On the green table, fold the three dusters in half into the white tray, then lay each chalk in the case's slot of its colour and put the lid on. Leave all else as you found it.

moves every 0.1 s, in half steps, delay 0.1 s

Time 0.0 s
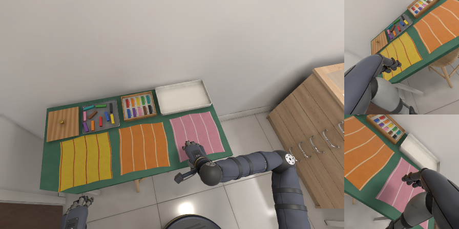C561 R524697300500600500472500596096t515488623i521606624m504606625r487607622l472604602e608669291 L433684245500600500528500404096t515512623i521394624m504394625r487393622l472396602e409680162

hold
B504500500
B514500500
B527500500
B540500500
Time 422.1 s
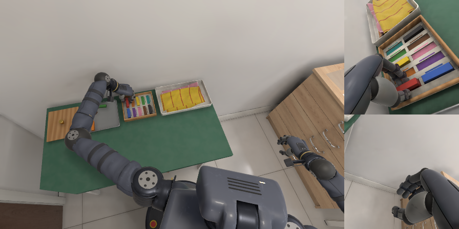C561 R637702317501598517505483598025t515527625i521567625m504567625r488567621l472569609e670663212 L441723391488599497406488469011t515468625i524442626m506441625r490457556l478458551e413668311

L500500500t500503500i500496500m500496500
hold
Lm500499500
hold
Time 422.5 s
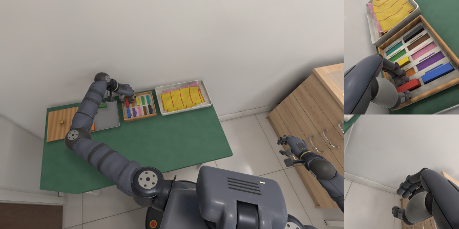C561 R637702317501598517505483598025t515527625i521567625m504567625r488567621l472569609e670663212 L441723391488599497406488469018t515471625i524438626m506437625r490457556l478458551e413668311

hold
L500498500
hold
L500498500
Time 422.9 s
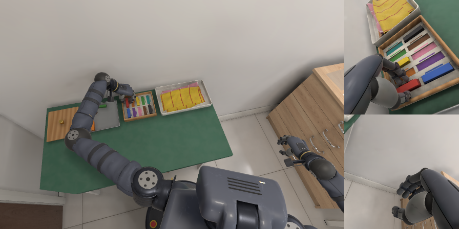C561 R637702317501598517505483598025t515527625i521567625m504567625r488567621l472569609e670663212 L441723391488599497406488469019t515471625i524438626m506437625r490457556l478458551e413668311

L500496500
L500494500
L500490500t500498500i500497499r500501502l500501503
L500484500i499498499r500502506
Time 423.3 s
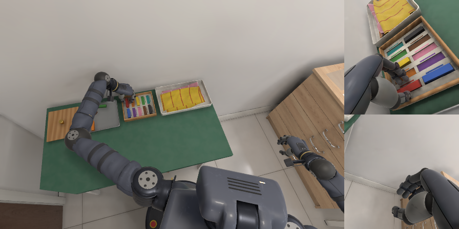C561 R637702317501598517505483598025t515527625i521567625m504567625r488567621l472569609e670663212 L441722391488599497406488469019t515471625i524438626m506437625r490457556l478458551e413668311

L502480499t500499500r500502504l501502506
L502476499r500503504
L500474500r500502504l500500503
L500474500i500501500l500500502
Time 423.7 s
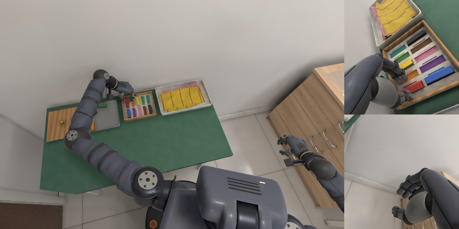C561 R637702317501598517505483598025t515527625i521567625m504567625r488567621l472569609e670663212 L441717391488599497406488469018t515470625i523436625m506437625r490460562l479461557e413668311

L500482500l500500502
L500492500r500499502
hold
L500500500
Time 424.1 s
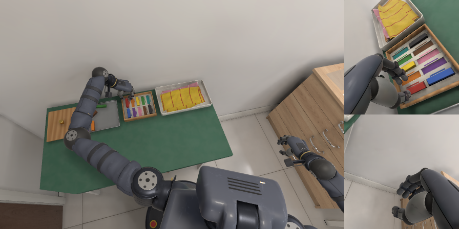C561 R637702317501598517505483598025t515527625i521567625m504567625r488567621l472569609e670663212 L441714391488599497406488469018t515470625i523437625m506437625r490460565l478461559e413667311

hold
L503504501499500498500
L510514503500500494500
L511522502502500493500
L504526501
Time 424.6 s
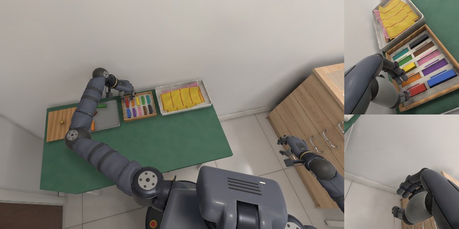C561 R637702317501598517505483598025t515527625i521567625m504567625r488567621l472569609e670663212 L443716391491600497405490469018t515470625i523437625m506437625r490460566l478461559e413667311

L500524500
L500520500
L501514502
L502512499
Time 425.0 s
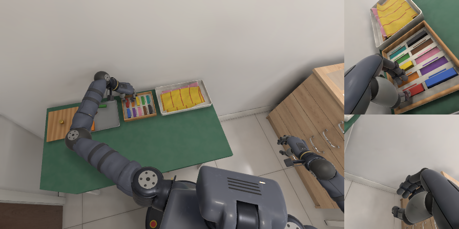C561 R637702317501598517505483598025t515527625i521567625m504567625r488567621l472569609e670663212 L443721392492600497405491469018t515470625i523437625m506437625r490460566l478461559e413668311

L502508499
L501504502
L503506503
L503506503
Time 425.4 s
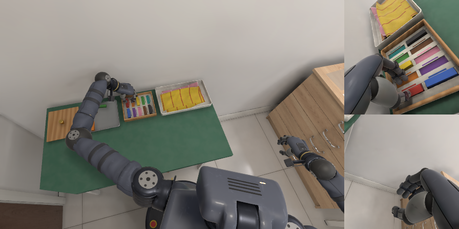C561 R637702317501598517505483598025t515527625i521567625m504567625r488567621l472569609e670663212 L443722392492600497405491469018t515471625i523437625m506437625r490460566l478461559e413669312

L503508503
L503508503t500498499
L503508503t500497499
L503508503t500496499
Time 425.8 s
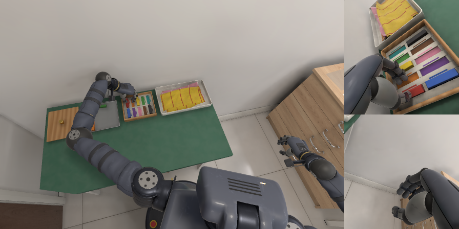C561 R637702317501598517505483598025t515527625i521567625m504567625r488567621l472569609e670663212 L444722392491600497405491469020t515473625i523437625m506437625r490460566l478461559e414669312

L503506503t499495499
L503504501t499494499
L503498501t499494499
L503490501t499493499
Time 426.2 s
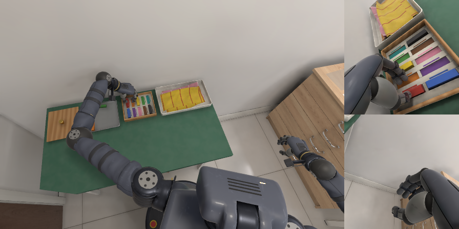C561 R637702317501598517505483598025t515527625i521567625m504567625r488567621l472569609e670663212 L444722392491600497405491469019t515471624i523437625m506437625r490460566l478461559e414669312

L503480501
L500472500t500501500
L499468498t500503501
L500468500
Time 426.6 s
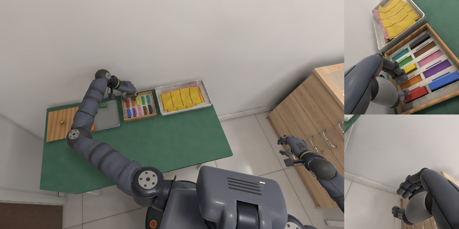C561 R637702317501598517505483598025t515527625i521567625m504567625r488567621l472569609e670663212 L444718393492600497405491469015t515467624i523437625m506437625r490460566l478461559e414669312

L500476500
L500488500
hold
hold
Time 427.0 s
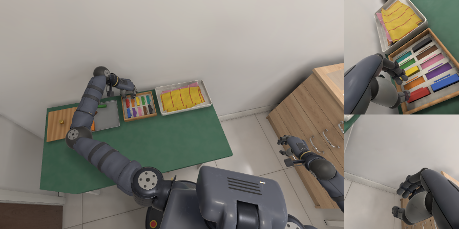C561 R637702317501598517505483598025t515527625i521567625m504567625r488567621l472569609e670663212 L444714392492600497405491469017t514469625i523437625m506437625r490460566l478461559e414668312

hold
L495506498497502510500t501496499i500501499m500501499
L490514495494506519500t501492498i500503499m500503499r500500499l501500499
L492518496493508523500t501498500i500501500m500501500r500500501l501500500
L496520499494508525500t500496499i500502500m500502500r500500499l500500499
